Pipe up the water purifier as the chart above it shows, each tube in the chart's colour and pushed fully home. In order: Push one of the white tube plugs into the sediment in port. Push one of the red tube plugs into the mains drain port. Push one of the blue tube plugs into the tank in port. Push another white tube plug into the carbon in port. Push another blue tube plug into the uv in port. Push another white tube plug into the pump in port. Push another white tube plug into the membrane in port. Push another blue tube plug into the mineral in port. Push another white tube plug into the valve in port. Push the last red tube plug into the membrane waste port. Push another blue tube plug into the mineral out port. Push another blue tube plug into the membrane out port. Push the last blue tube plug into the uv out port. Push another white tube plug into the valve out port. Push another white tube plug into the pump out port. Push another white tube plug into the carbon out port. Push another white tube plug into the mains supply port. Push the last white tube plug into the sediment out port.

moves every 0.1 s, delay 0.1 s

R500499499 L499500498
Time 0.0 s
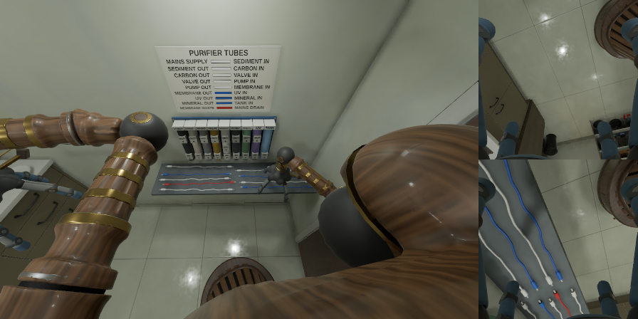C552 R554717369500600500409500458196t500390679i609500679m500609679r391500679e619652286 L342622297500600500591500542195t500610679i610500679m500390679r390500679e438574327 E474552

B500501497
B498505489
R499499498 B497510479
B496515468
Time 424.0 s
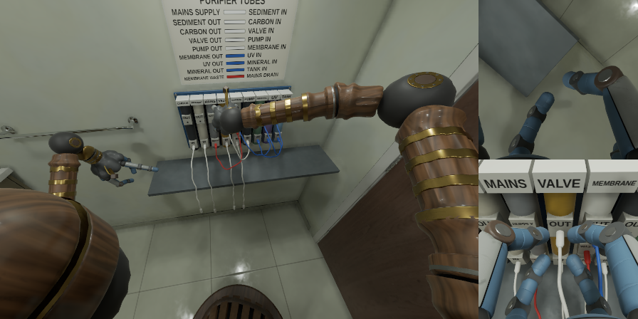C544 R484600421485547587573565478041t500470679i530500679m500530679r470500679e590537326 L367655379522594528506527404024t500522679i646500658m500478679r354500657e364647274 E515544

R514492451494515513500e512514501
R515505447492520517500e505515503
R516514444491523520500e502520505
R516520443491524521500e499527507
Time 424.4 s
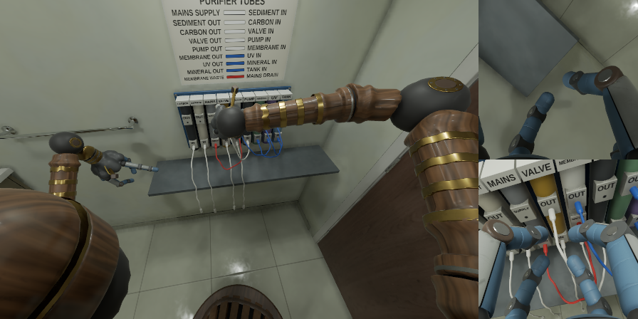C544 R489596401493552585552574459044t500468679i532500679m500531679r469500679e596541325 L367655379522594528506527404024t500522679i646500658m500478679r354500657e364647274 E515544

R516523446490525521500e498521506
R516530454490525522500e497527506
R515539464490525521500e499542507
R514548474490525521500e503552505
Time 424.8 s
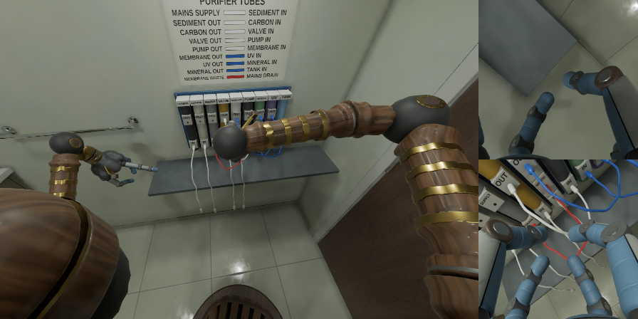C544 R497607378504563578507577437044t500468679i532500679m500531679r469500679e598552328 L367655379522594528506527404024t500522679i646500658m500478679r354500657e364647274 E515544

R513556483490525522500e505559502 Le499500502
R512560489490524522500
R512560491490524521500
R512562490490524521500
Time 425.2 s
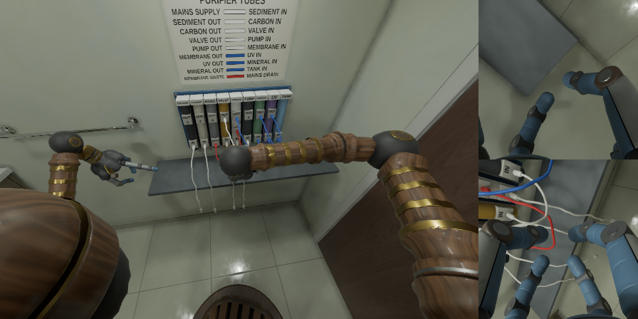C544 R502631369507575565457561434044t500468679i532500679m500531679r469500679e602577327 L367655379521594528506527404024t500522679i646500658m500478679r354500657e364647274 E515544

R513561490491524521500
R513561491491523522500
R513560492491523522500e521562465
R512561493491522521500e518558461
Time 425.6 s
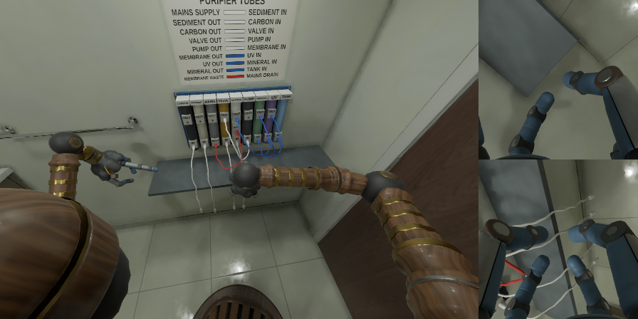C544 R507659365501586552419531450044t500468679i532500679m500531679r469500679e609607317 L367655379522594528506527404024t500522679i646500658m500478679r354500657e364647274 E515544

R511561496492521520500e515557457
R511562501493520518500e510553456
R510562506493518516500e505547457
R509562509494516516500e500542460
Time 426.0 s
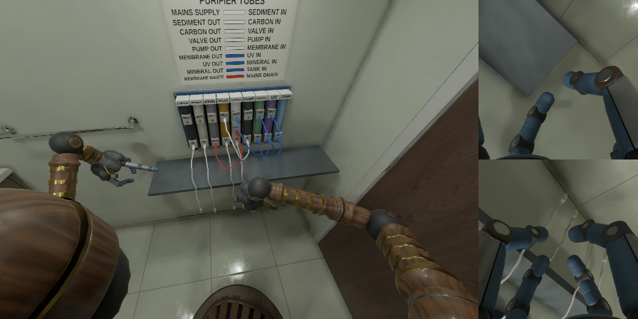C544 R511687364490590541402499479044t500468679i532500679m500531679r469500679e616633299 L367655379522594528506527404024t500522679i646500658m500478679r354500657e364647274 E515544

R509563512495516515500e496538463
R508559512495515513500
R507552511496512512500
R506540508497509509500e489522477
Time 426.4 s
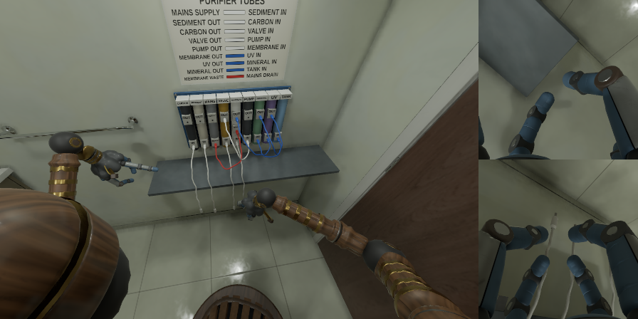C544 R514715369479591537403475506044t500468679i532500679m500531679r469500679e614650282 L367655379522594528506527404024t500522679i646500658m500478679r354500657e364647274 E515544

R505526505498506506500e488518483
R503514503499504503500
R502505501
R501500500501500500500
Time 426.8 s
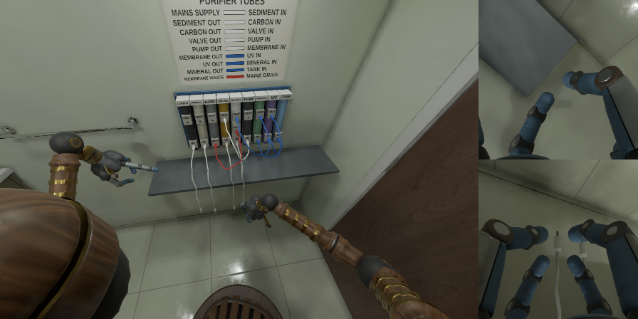C544 R516729372473590535408466517044t500468679i532500679m500531679r469500679e609658274 L367655379522594528506527404024t500522679i646500658m500478679r354500657e364647274 E515544

hold
hold
R499501502
R496504507
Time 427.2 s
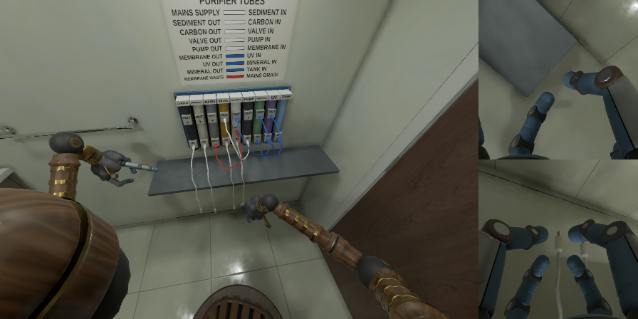C544 R516729372473589536408466517044t500468679i532500679m500531679r469500679e609658274 L367655379522594528506527404024t500522679i646500658m500478679r354500657e364647274 E515544

R492507511
R490509514t500503500i497500500m500498500r502500500
R490508514t500502499i496500498m500497499r503500499
R491507513t500508496i487500494m500488495r512500495
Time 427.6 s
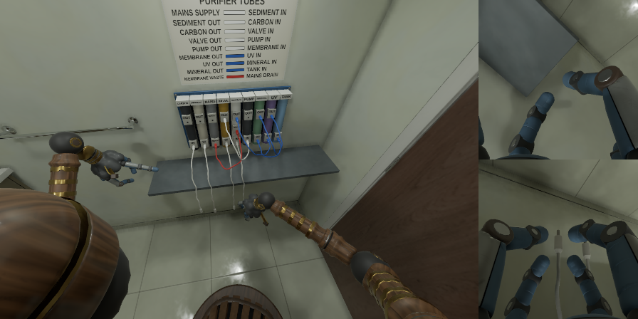C544 R512733378473590535408466517041t500470679i531500679m500531679r470500679e604657280 L367655379521594528506527404024t500522679i646500658m500478679r354500657e364647274 E515544

R492506511t500501500i499500500m499500500r500501500
R493505510t500505498i492500497m500492497r508500497
R495504507t500511495i485500492m500485492r515500492
R497503505t500501502i501500502m500500502r500500502
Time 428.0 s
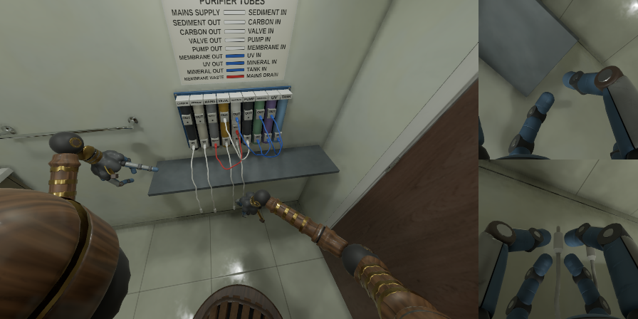C544 R509736382474590536407466517032t500474677i524500677m500525677r475500677e600657284 L367655379521594528506527404024t500522679i646500658m500478679r354500657e364647274 E515544

R499501502500500500500t500497504i505500505m500505505r495500505
Rt500497504i506500506m500506506r494500506
R501498499499500499500t500503501i499500502m500499502r501500502
R500499499498500499500t500505500i496500500m500496500r504500500
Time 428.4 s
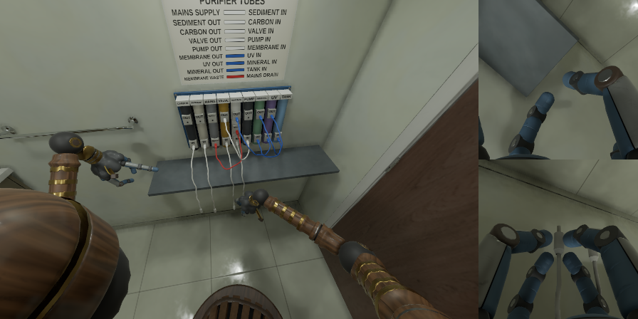C544 R508737384474590535407466517028t500476679i523500678m500523678r477500679e599656285 L367655379522594528506527404024t500522679i646500658m500478679r354500657e364647274 E515544

R500499500497500498500t500505500i495500500m500495500r506500500
R500499500497499498500t500505500i495500500m500495500r505500500
R500499500496499497500t500505500i495500500m500495500r505500500
R500498500494500496500t500505500i495500500m500495500r506500500
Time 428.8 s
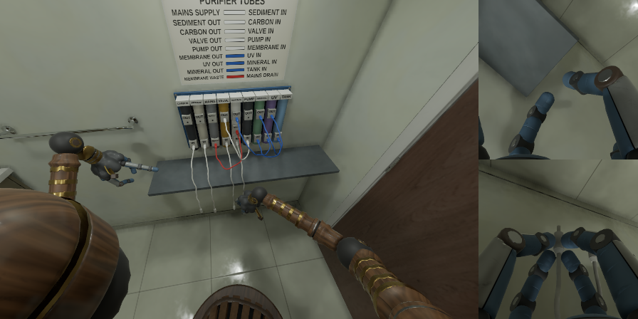C544 R508737384476592531407469518017t500482679i518500679m500519679r482500679e597654289 L367655379522594528506527404024t500522679i646500658m500478679r354500657e364647274 E515544

R500498500494500497500i495500500m500494500r506500500
R500499499496500497500t500507496i489500494m500489494r511500494
Rt500514490i479500485m500479485r521500485
Rt500519487i471500479m500471479r529500478
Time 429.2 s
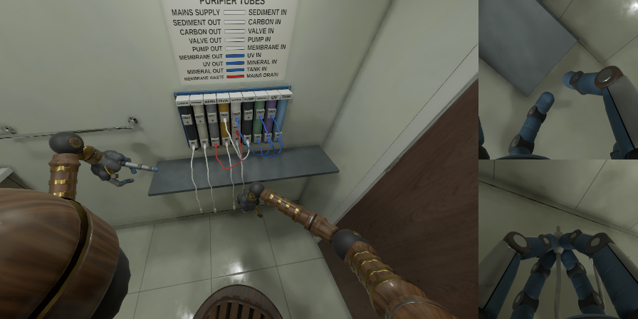C544 R508737384481595524405476520011t500485680i515500680m500516680r485500680e594651294 L367655379521594528506527404024t500522679i646500658m500478679r354500657e364647274 E515544

Ri473500481m500473481r528500480
hold
R501498499
R501493497501497498500
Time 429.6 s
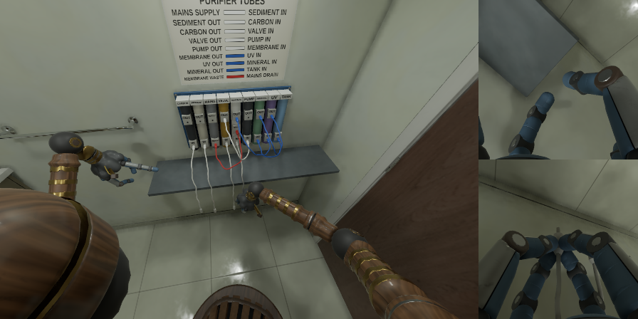C544 R508737384481595524405476520009t500486678i514500678m501514678r486500678e594651294 L367655379522594528506527404024t500522679i646500658m500478679r354500657e364647274 E515544

R502486493502494496500
R503477488504491493500e511489506
R504468483506487490500e515485508
R506457478508483486500e519479511
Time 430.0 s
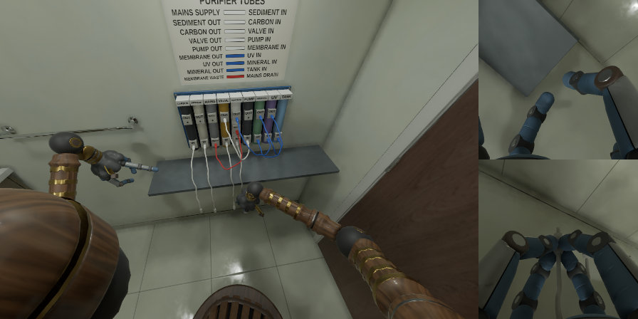C544 R509729380486595527402484508009t500486678i514500678m501514678r486500678e598649295 L367655379522594528506527404024t500522679i646500658m500478679r354500657e364647274 E515544

R507449474509479483500e520473516
R507445475510477482500e518466521
R506442477510476481500
R506440483511476480500
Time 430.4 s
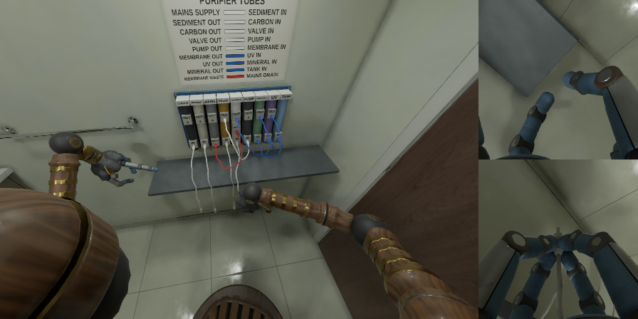C544 R512706371500592539404510476009t500486678i514500678m501514678r486500678e607637301 L367655379522594528506527404024t500522679i646500658m500478679r354500657e364647274 E515544

R506439489511476480500
R506438496510476480500
R506437502510476480500e502439529
R505437506511476480500
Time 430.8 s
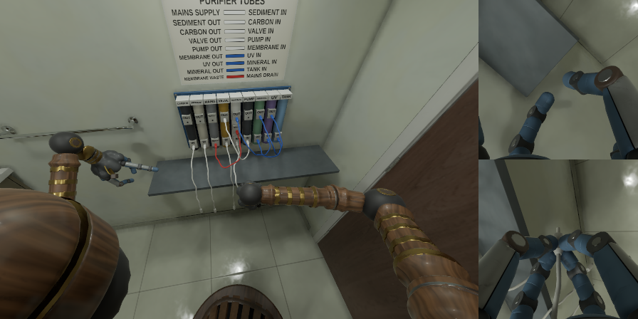C544 R515679368509583556426543448009t500486678i514500678m501514678r486500678e612616312 L367655379522594528506527404024t500522679i646500658m500478679r354500657e364647274 E515544

R505437508511475480500
R505438511511476480500
R505440515511476481500
R504443522511476481500e508432502
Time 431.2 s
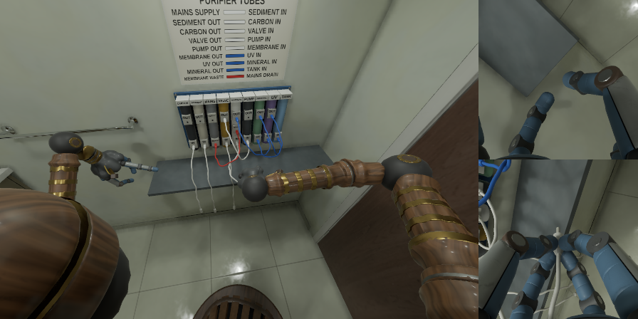C544 R517651373508569572467570437009t500486678i514500678m501514678r486500678e614588320 L367655379522594528506527404024t500522679i646500658m500478679r354500657e364647274 E515544

R504446527512476481500m498474482
R504448533512476482500
R503451538511476482500
R503456541510477482500
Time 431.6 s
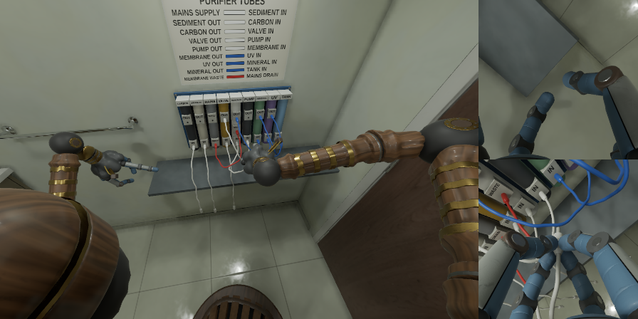C544 R518627387497555584513583446009t500486678i514500678m500514678r486500678e619559318 L367655379522594528506527404024t500522679i646500658m500478679r354500657e364647274 E515544

R502461543510478484500
R500470545509481487500
R499480545508484489500
R498489544506488492500
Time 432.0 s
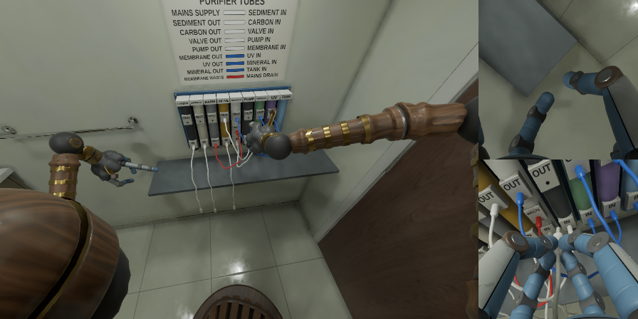C544 R518612407483546587547582467009t500486678i514500678m500514678r486500678e621540313 L367655379522594528506527404024t500522679i646500658m500478679r354500657e364647274 E515544

R497497540503493496500
R497501533502496498500
R498503525
R499502515
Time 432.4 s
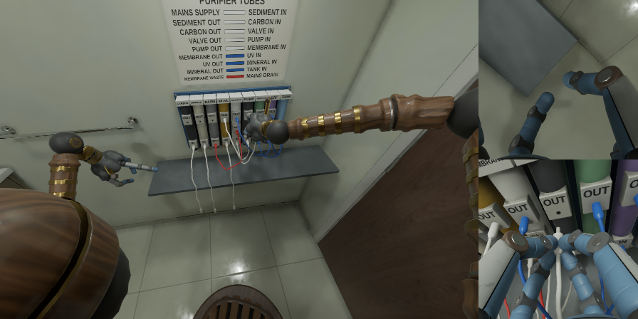C544 R516610424477543587557579476009t500486678i514500678m500514678r486500678e617538314 L367655379521594528506527404024t500522679i646500658m500478679r354500657e364647274 E515544

R500501508
R500500503
hold
hold
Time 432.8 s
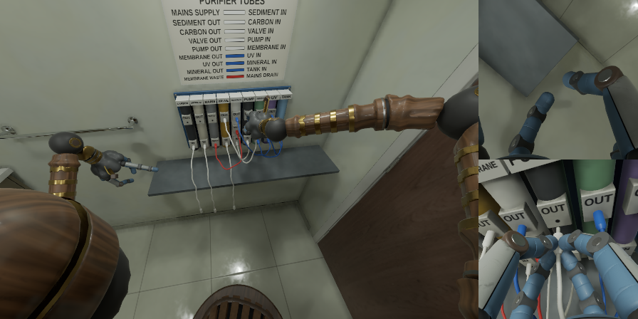C544 R516611428477543587556579476009t500486678i514500678m500514678r486500678e615540316 L367655379521594528506527404024t500522679i646500658m500478679r354500657e364647274 E515544

hold
hold
hold
R500500498
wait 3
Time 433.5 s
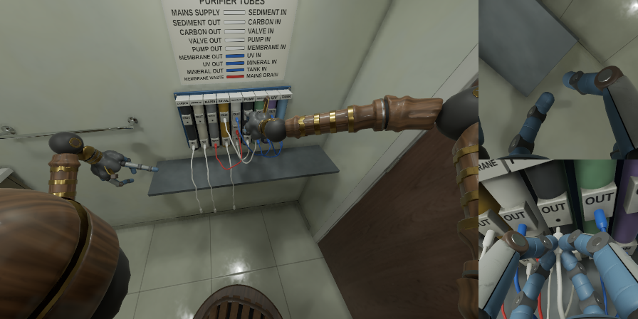C544 R516611428477543587556579476009t500486678i514500678m500514678r486500678e615540316 L367655379522594528506527404024t500522679i646500658m500478679r354500657e364647274 E515544

R501498500
R501498503
R500498505
R499499506
R500499507
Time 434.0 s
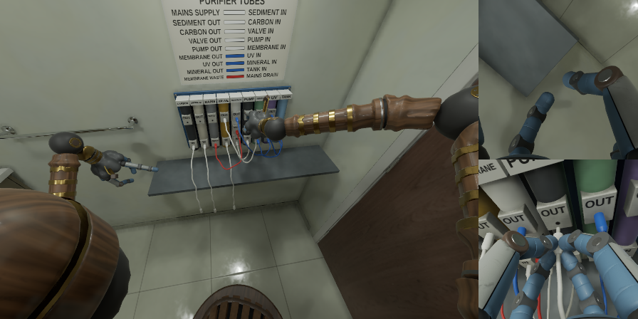C544 R515611430477543587556579476009t500486678i514500678m500514678r486500678e614540317 L367655379522594528506527404024t500522679i646500658m500478679r354500657e364647274 E515544

R500499507
R500499504
R500498502
hold
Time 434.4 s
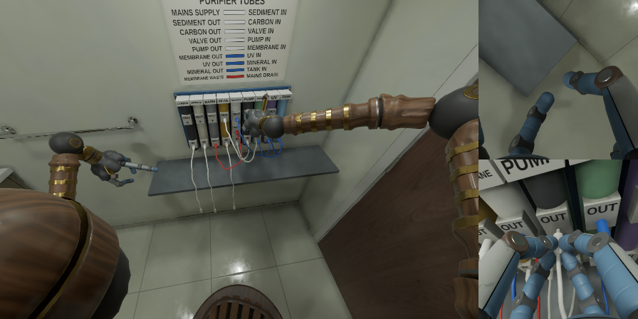C544 R515611433477543587556579476009t500486678i514500678m500515678r486500678e612541318 L367655379522594528506527404024t500522679i646500658m500478679r354500657e364647274 E515544

R501499501
hold
hold
R500499505
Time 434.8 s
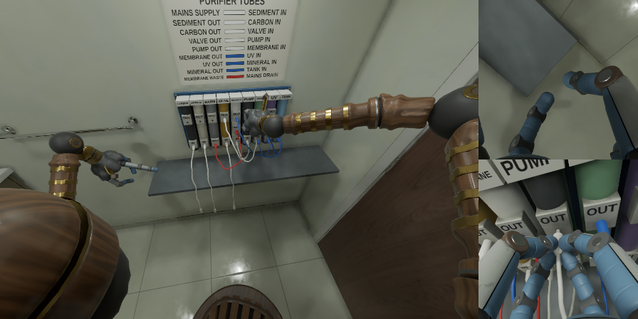C544 R515611433477543587556579476009t500486678i514500678m500515678r486500678e612541318 L367655379522594528506527404024t500522679i646500658m500478679r354500657e364647274 E515544

R499499509t500517489i473500481
R499499512
R500498514501500500500
R499499515t500517489i474499482m501473482
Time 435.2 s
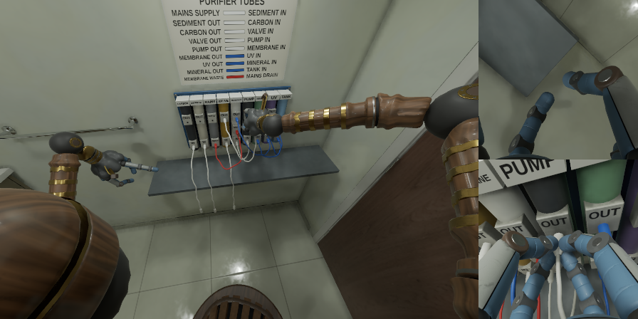C544 R514611436476543587556579476009t500487677i513501678m499515678r485500678e611541319 L367655380521594528506527404024t500522679i646500658m500478679r354500657e364647275 E515544

R500499515
R500499512
R501500508
R502500502
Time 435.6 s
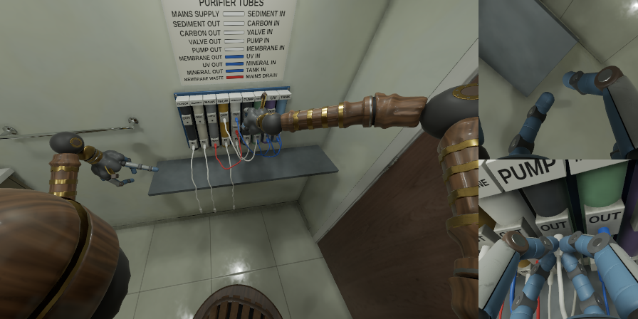C544 R514611438476543587556579476009t500488677i513502677m499516678r485501678e609541321 L367655380521594528506527404024t500522679i646500658m500478679r354500657e363647276 E515544

R502499497
R502499497
hold
R501499498
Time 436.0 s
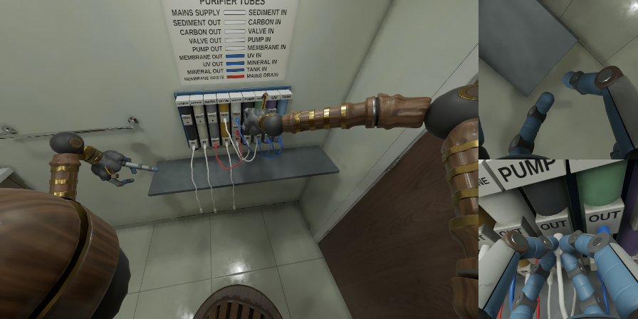C544 R515611435476543587556579476009t500487677i514501677m500515678r485500678e611541319 L367655379522594528506527404024t500522679i646500658m500478679r354500657e364647274 E515544

hold
hold
hold
hold
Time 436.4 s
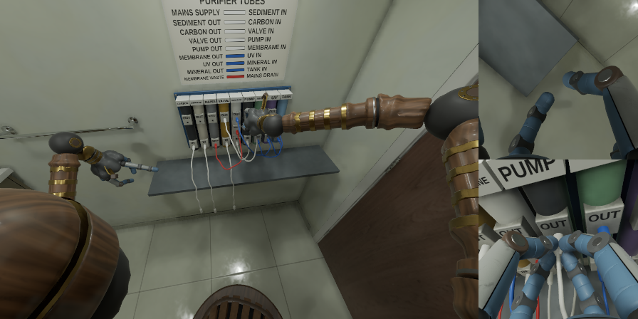C544 R515611435476542587556579477009t500487677i514501678m500515678r485500678e611541319 L367655379522594528506527404024t500522679i646500658m500478679r354500657e364647274 E515544

R502498497
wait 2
Rt500509495i486500492m500486492r514500492
Rt500499500i499500500m500499500r501500500
Ri501500500m500501500r499500500
Rt500499499i501500499m500501499r499500499
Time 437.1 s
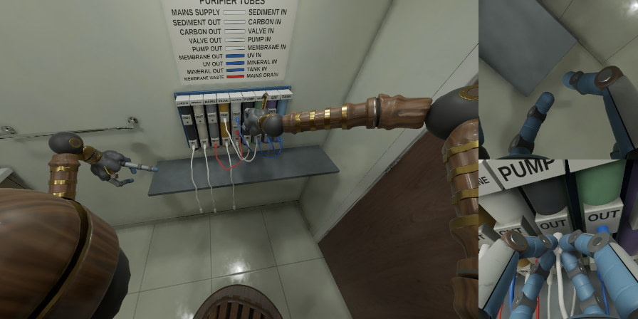C544 R515611435476542587556579477012t500485678i515500679m500516679r484500679e612541318 L367655379522594528506527404024t500522679i646500658m500478679r354500657e364647274 E515544

Rt500499499i502500499m500502499r499500499
R501499499t500498500i503500500m500503500r498500500
Rt500491501i509500501m500509501r491500500
Rt500488501i512500501m500511501r488500500
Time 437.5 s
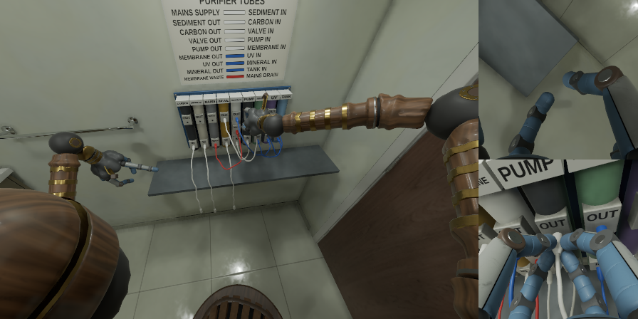C544 R515611435476542587556579476017t500483678i518500678m500519678r481500679e612541318 L367655379522594528506527404024t500522679i646500658m500478679r354500657e364647274 E515544

Rt500490501i510500501
hold
Rt500498500i503500500m500503500
Rt500499500
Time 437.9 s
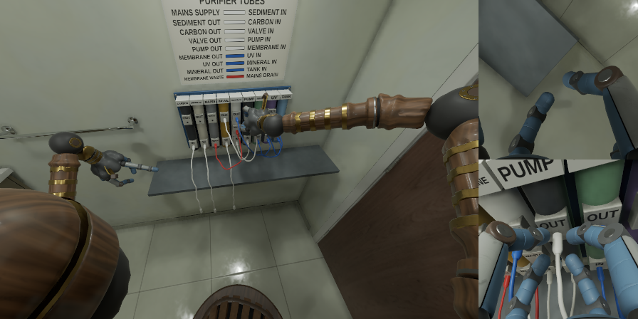C544 R515611435476543587556579476039t500471679i529500679m500529679r470500679e612541318 L367655379522594528506527404024t500522679i646500658m500478679r354500657e364647274 E515544

Rm500501500
hold
R501499499
hold
R501498498
R502497497e497496500
R503493495
R504489492
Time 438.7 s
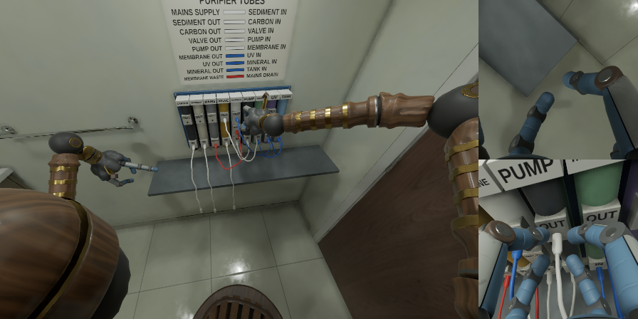C544 R515609434476542587556580477040t500471679i529500678m500530679r470500679e612539318 L367655379522594528506527404024t500522679i646500658m500478679r354500657e364647274 E515544

R507483488
R509475483e514490489
R511471475499502502500t500498500i502500500m500502500r498500500e525504487
R512472466498505505500e527508486
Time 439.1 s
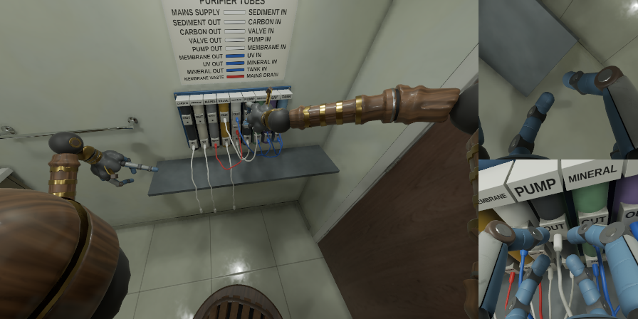C544 R518601429477542588556580476040t500470679i529500678m500530679r470500679e616535314 L367655379522594528506527404024t500522679i646500658m500478679r354500657e364647274 E515544

R510481457497510509500
R506492450495514514500t500499500
R501504444493518518500
R499514440492522521500
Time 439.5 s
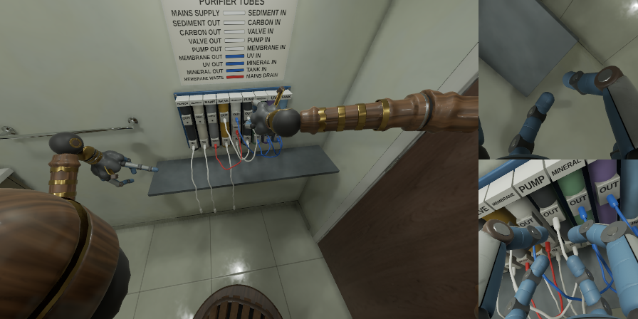C544 R522595409484545588536586463044t500468679i531500679m500532679r468500679e626538308 L367655379522594528506527404024t500522679i646500658m500478679r354500657e364647274 E515544

R498520440491524522500
R497524443491524522500e488532517
R495530450491524522500e481533520
R493538459490524522500e478535521
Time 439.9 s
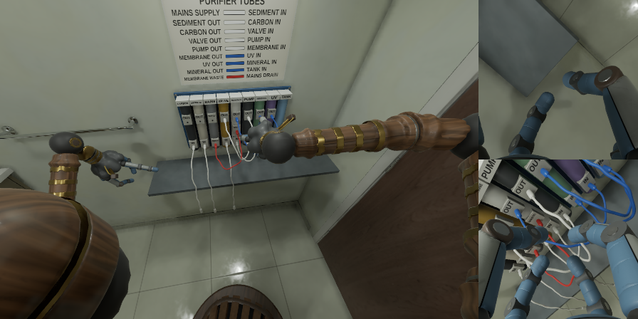C544 R521605384498553585490584447044t500468679i531500679m500532679r468500679e626550312 L367655379522594528506527404024t500522679i646500658m500478679r354500657e364647274 E515544

R491546470490524522500
R489555479491524522500
R489560484491524522500
R489561486491524522500
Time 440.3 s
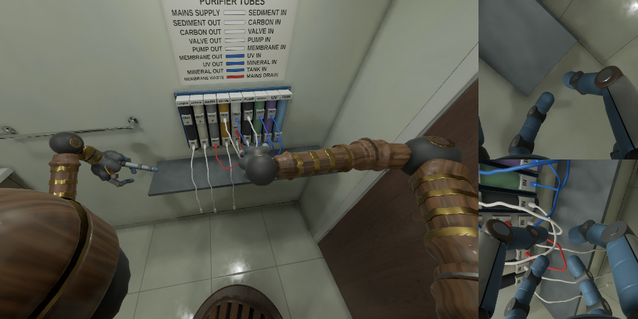C544 R517627372507565576444565449044t500468679i531500679m500532679r468500679e617572320 L367655379521594528506527404024t500522679i646500658m500478679r354500657e364647274 E515544

R489561487491523522500e484567496
R489561487491523522500e488566489
R489560487491523522500e490566483
R490560487491522522500e493564476
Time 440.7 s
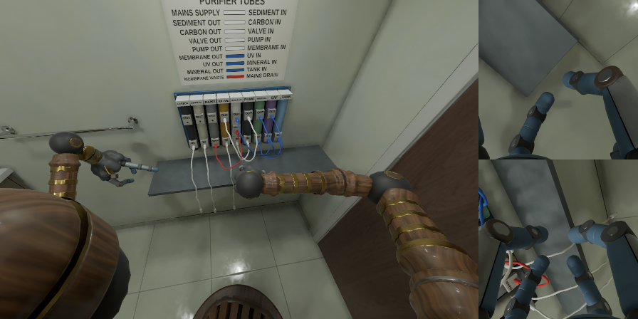C544 R512655366507577563411534469044t500468679i531500679m500532679r468500679e611603318 L367655379521594528506527404024t500522679i646500658m500478679r354500657e364647274 E515544

R490560490492521521500
R490561493493521520500
R490561497493519519500
R489561502494517517500e492545468
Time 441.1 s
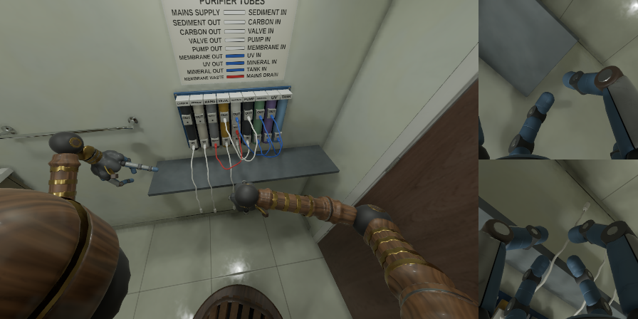C544 R506683363501586551400501500044t500468679i531500679m500532679r468500679e607630306 L367655379522594528506527404024t500522679i646500658m500478679r354500657e364647274 E515544

R489562506494516516500e489538470
R488562508495515515500e486536470
R489558509496513514500e485531473
R492551508497511512500e486525478
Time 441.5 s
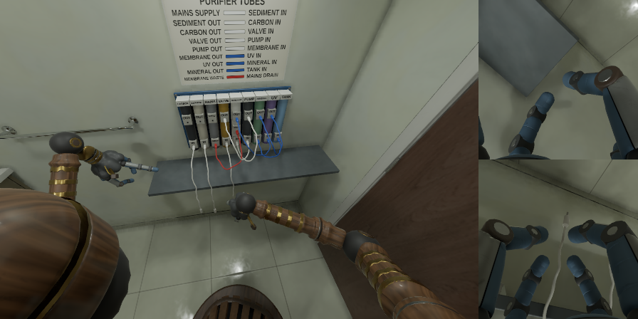C544 R500715366491590543407477528044t500468679i531500679m500532679r468500679e600653289 L367655379522594528506527404024t500522679i646500658m500478679r354500657e364647274 E515544

R494538506497509510500e487522479
R496525505498506507500e488518482
R499513503500503504500
hold
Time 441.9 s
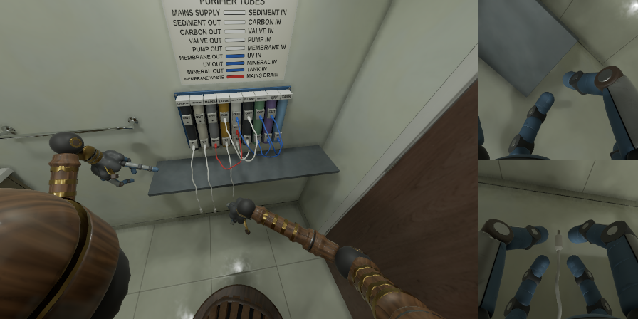C544 R497727368485590541413468539044t500468679i531500679m500532679r468500679e595659283 L367655379522594528506527404024t500522679i646500658m500478679r354500657e364647274 E515544

R501499500
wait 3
R500499500
R500499501
R500499501
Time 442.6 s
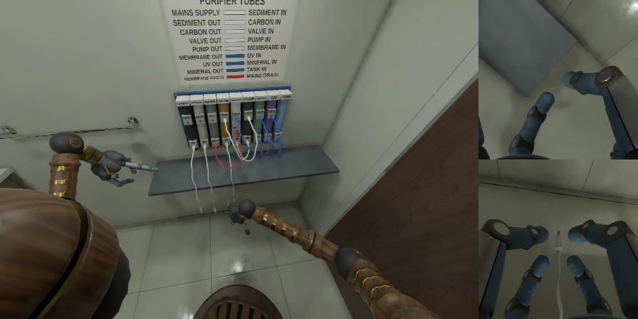C544 R497728368485590542414468539044t500468679i531500679m500532679r468500679e595660282 L367655379522594528506527404024t500522679i646500658m500478679r354500657e364647274 E515544

hold
hold
R499501503
R497505507
